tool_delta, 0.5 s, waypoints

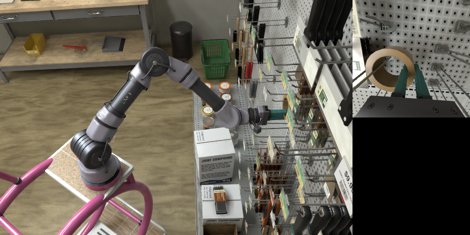R 400 966 862, 100 0 -1, 0 100 0, 16. Camera 2035, -6 74 67, 100 7 0

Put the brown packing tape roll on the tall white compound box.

R518486471493500499485
